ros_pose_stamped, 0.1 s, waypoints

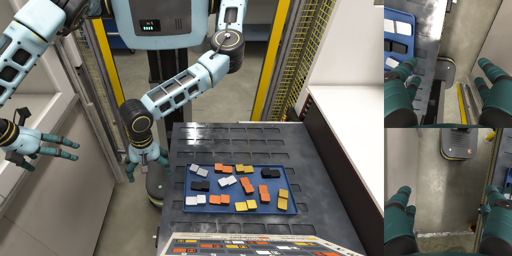R 490 -326 234, -27 22 -94, -2 97 23, 112, tips 19 -66 131, 19 66 131, -19 66 131, -19 -66 131. L 500 -69 146, 1 0 -100, 12 -99 0, 95, tips 19 55 131, 19 -56 131, -19 -56 131, -19 56 131. Base. Camera 910 37 721, -71 5 -70, 8 100 -1
right_pose: {position: {x: 0.4904, y: -0.3263, z: 0.2341}, orientation: {x: 0.024, y: -0.984, z: -0.113, w: 0.136}}
right_gripper: {position: 0.1117}
right_thumb: {thumb_x: 0.0186, thumb_y: -0.0659, thumb_z: 0.1311}
right_index: {index_x: 0.0186, index_y: 0.0658, index_z: 0.1312}
right_middle: {middle_x: -0.0186, middle_y: 0.0658, middle_z: 0.1312}
right_ring: {ring_x: -0.0186, ring_y: -0.0658, ring_z: 0.1312}
left_pose: {position: {x: 0.4996, y: -0.0689, z: 0.1465}, orientation: {x: -0.998, y: -0.060, z: -0.006, w: 0.002}}
left_gripper: {position: 0.0946}
left_thumb: {thumb_x: 0.0186, thumb_y: 0.0550, thumb_z: 0.1313}
left_index: {index_x: 0.0186, index_y: -0.0558, index_z: 0.1314}
left_middle: {middle_x: -0.0186, middle_y: -0.0558, middle_z: 0.1314}
left_ring: {ring_x: -0.0186, ring_y: 0.0557, ring_z: 0.1314}
base: {forward: 0.0000, left: 0.0000, turn_left: 0.000}

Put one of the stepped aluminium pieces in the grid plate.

right_pose: {position: {x: 0.4909, y: -0.3260, z: 0.2341}, orientation: {x: 0.024, y: -0.984, z: -0.113, w: 0.136}}
right_thumb: {thumb_x: 0.0186, thumb_y: -0.0658, thumb_z: 0.1312}
right_index: {index_x: 0.0186, index_y: 0.0657, index_z: 0.1312}
right_middle: {middle_x: -0.0186, middle_y: 0.0657, middle_z: 0.1312}
right_ring: {ring_x: -0.0186, ring_y: -0.0657, ring_z: 0.1312}
left_pose: {position: {x: 0.4729, y: 0.0101, z: 0.1093}, orientation: {x: -0.969, y: -0.248, z: -0.014, w: 0.004}}
left_gripper: {position: 0.0691}
left_thumb: {thumb_x: 0.0186, thumb_y: 0.0413, thumb_z: 0.1314}
left_index: {index_x: 0.0186, index_y: -0.0423, index_z: 0.1314}
left_middle: {middle_x: -0.0186, middle_y: -0.0423, middle_z: 0.1314}
left_ring: {ring_x: -0.0186, ring_y: 0.0419, ring_z: 0.1314}
base: {forward: 0.0004, left: -0.0001, turn_left: -0.001}
